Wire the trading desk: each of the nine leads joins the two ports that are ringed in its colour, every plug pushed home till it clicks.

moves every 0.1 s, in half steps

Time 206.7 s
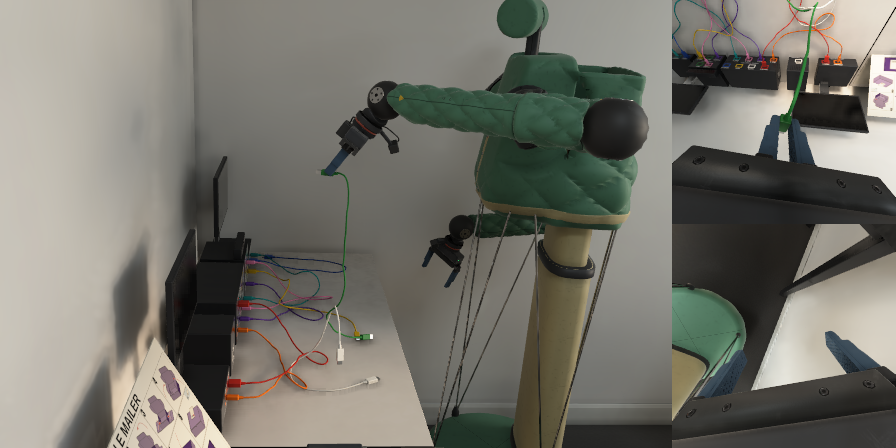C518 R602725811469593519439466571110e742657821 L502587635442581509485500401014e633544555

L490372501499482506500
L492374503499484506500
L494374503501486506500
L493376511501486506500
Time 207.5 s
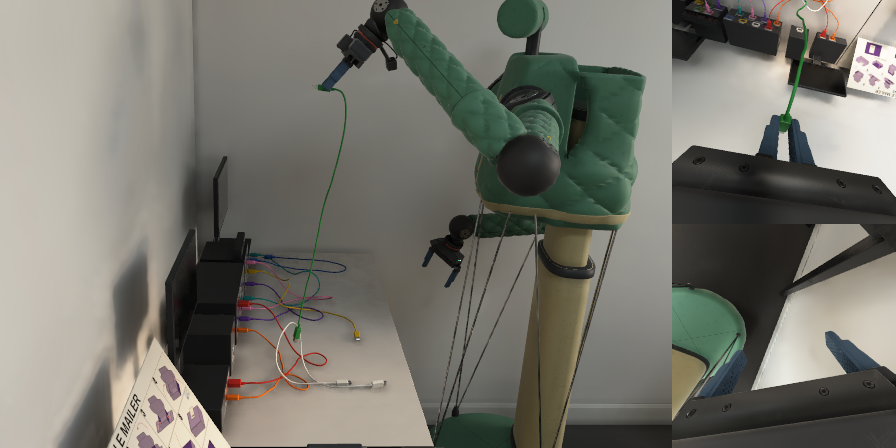C518 R602725810469593519439465571110e742657821 L498541644436577496506500400014e593564560

L498480613e358534559
L501494621e362526569
L502500627e367518576
L502500615e386508576
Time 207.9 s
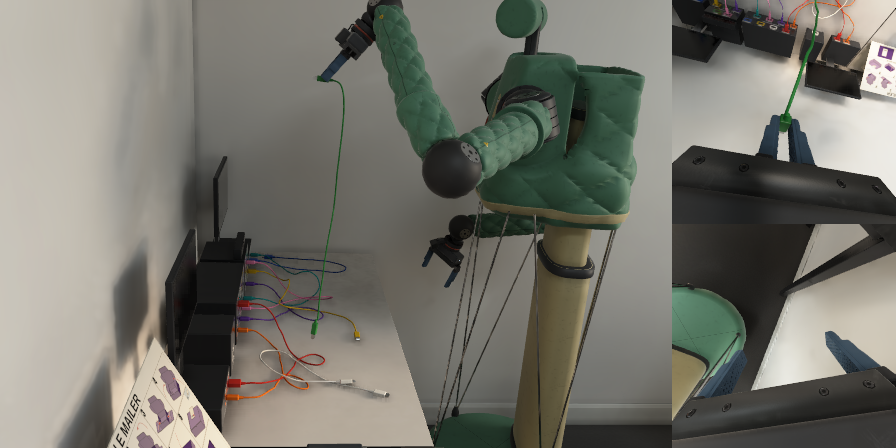C518 R602725811469593519439466571110e742656821 L497539669436577496507500400014e561570576

L503500571e436502546
L503498525500500500500e482502512
Le502502498
hold
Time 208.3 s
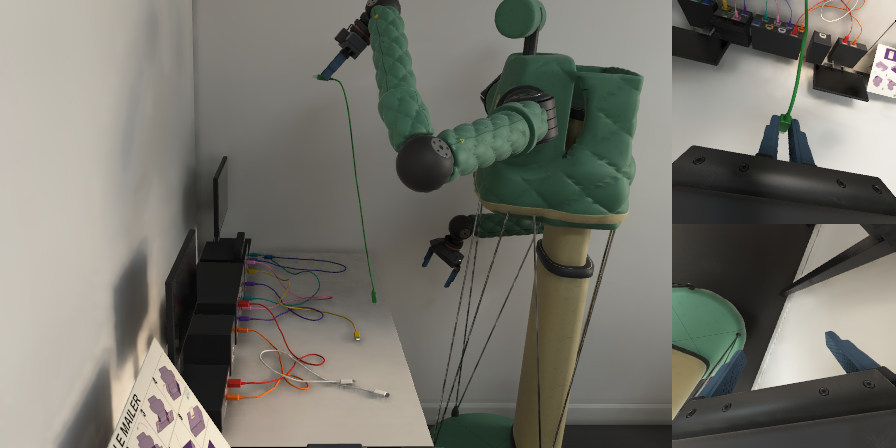C518 R602725811469593518439466571110e742657821 L496539678436577496507500400014e553570582

hold
L501498506
L501498508
L501498508
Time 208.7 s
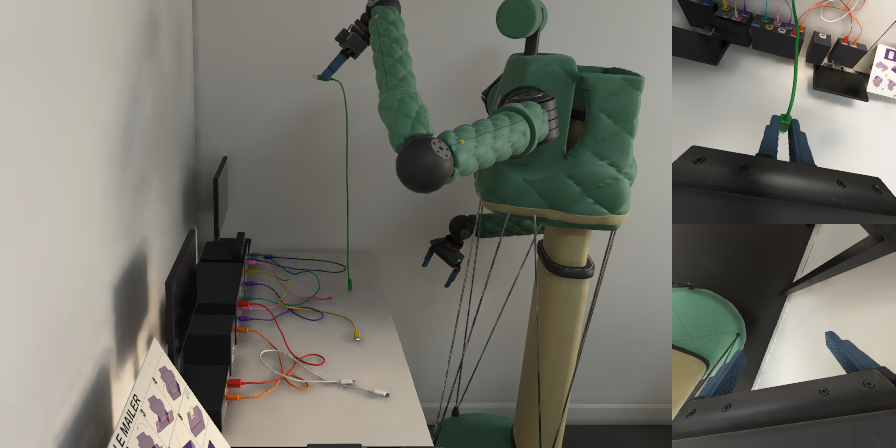C518 R602725811469593519439466571110e742657821 L496539678436577496507500400014e552570583

hold
hold
hold
hold
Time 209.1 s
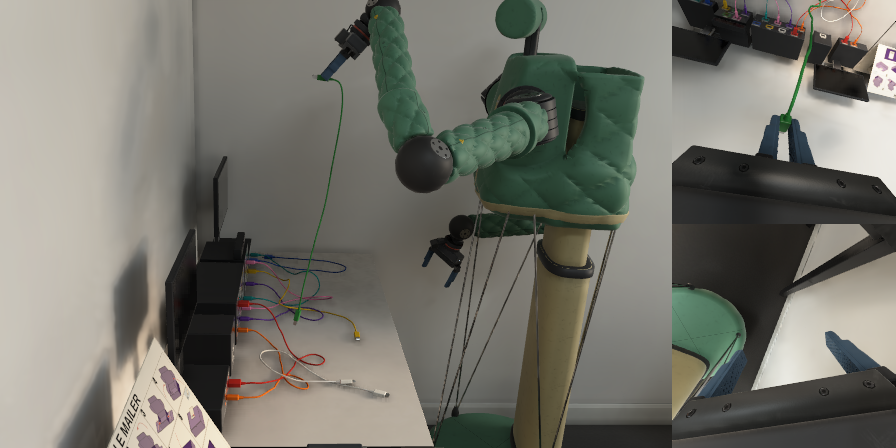C518 R602725811469593519439466571110e742657821 L496539678436577496507500400014e552570583

hold
hold
L503496504
hold
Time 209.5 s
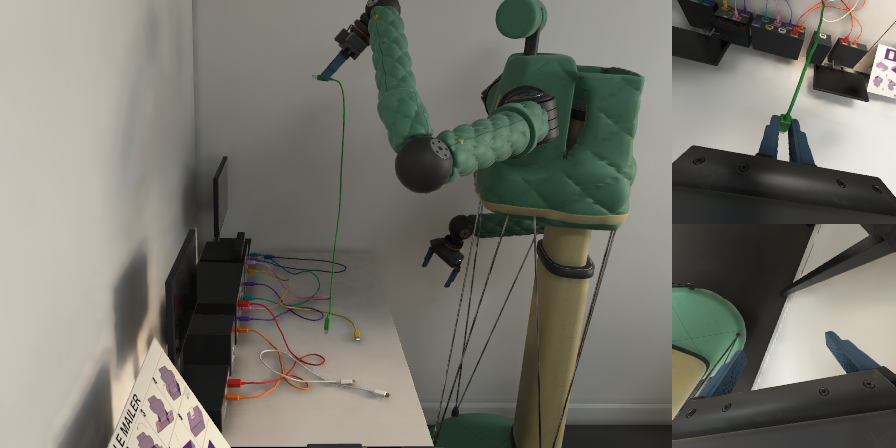C518 R602725811469593519439466571110e742657821 L496539679436577496507500400014e552570583

hold
L503498553e460492533
L501500605e426468559
L497500633e418442572
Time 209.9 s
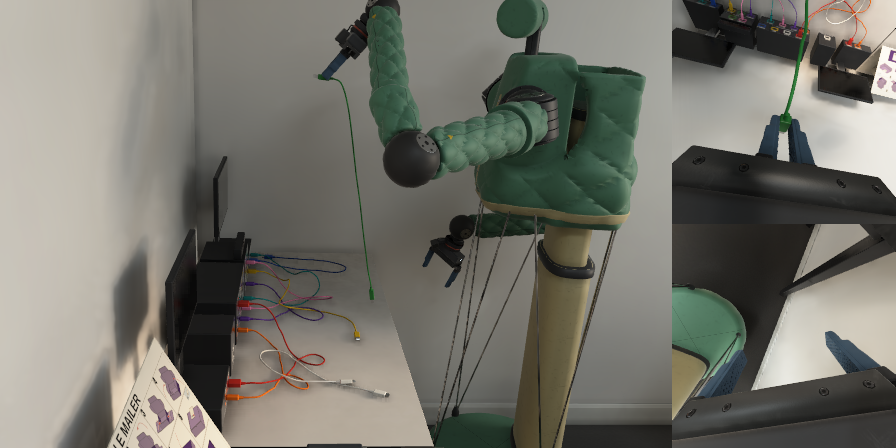C518 R602724810469593519439465571110e742656821 L496540689436577496507500400014e543567590

Re496504498 L497500633e426438571
L502498627e429444580
L505498624e438434579
L505498620e457402569
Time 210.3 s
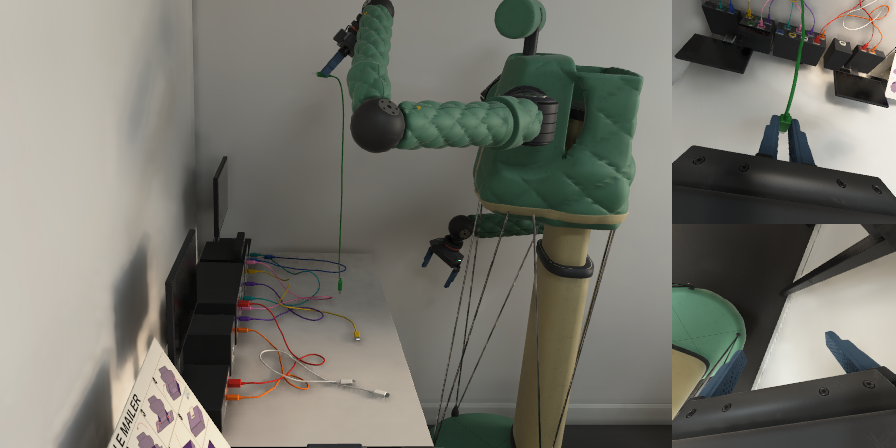C518 R602725811469593518439466571110e742657821 L495540716436577495507499400014e528553607

L503498623e469374569
L503500623e479370572
L502500627e486364581
L500502625e495366588
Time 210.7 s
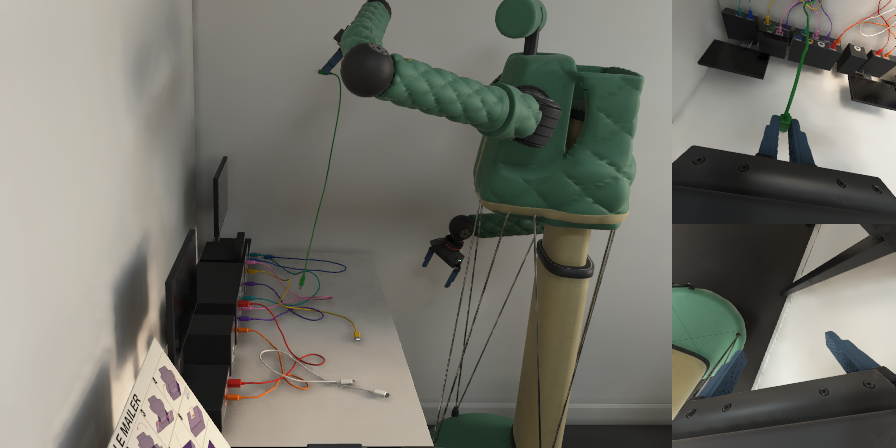C518 R602725811469593519439465571110e742656821 L495541743436577495507499400014e522524624

L499506621e486404597
L496528612502502496500e467464601
L492558598501502494500
L486588561501500490500
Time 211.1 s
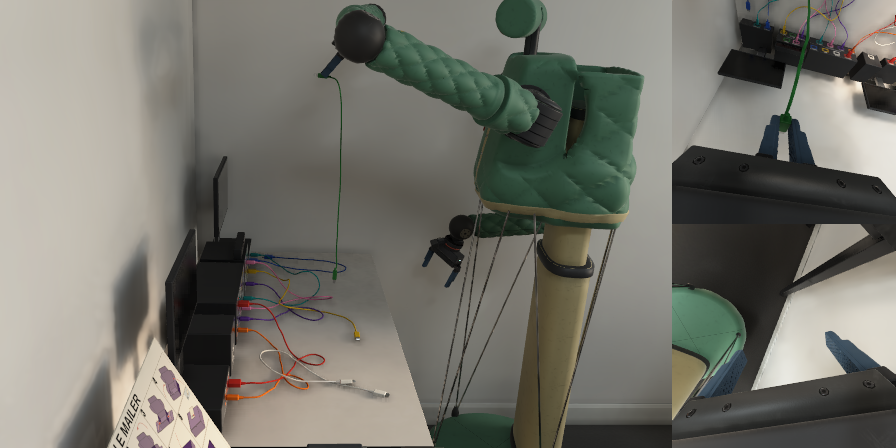C518 R602725811469593518439466571110e742656821 L494548767438578495507499400014e516512645

L487608525502500488500e469562522
L486620500503500488500e476574499
L487616492503500490500e481574494
L483618492501502492500e483574492
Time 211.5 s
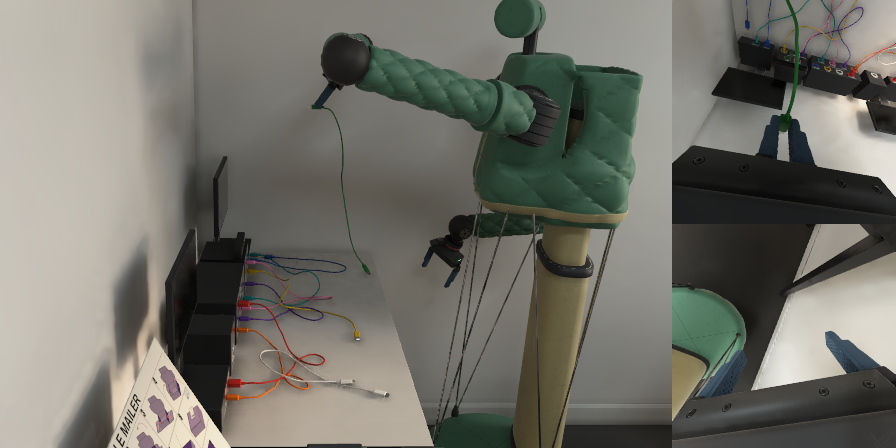C518 R602725811469593518439466571110e742656821 L490574770445583496507500400014e511527647

L475612493501502494500e487570492
L469616494e489570493
L465612494500500500500
L461612491
